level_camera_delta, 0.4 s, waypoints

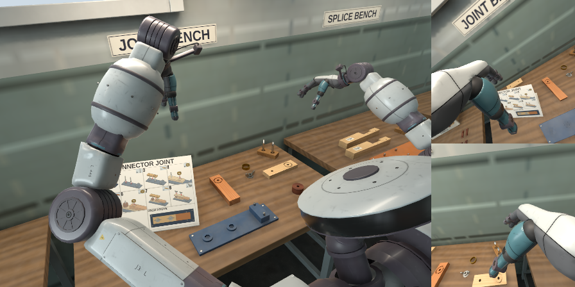R 415 450 1227, -63 78 0, -15 -12 98, 119, tips 21 -14 152, 30 130 154, 6 130 155. L -175 295 803, 0 100 0, 45 0 -89, 119, tips 21 14 152, 30 -130 154, 6 -130 154. Base. Camera 1702, -3 48 88, 100 7 0

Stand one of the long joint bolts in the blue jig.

R433557540491510444500t500500500m500500500 L500500499 B500500500
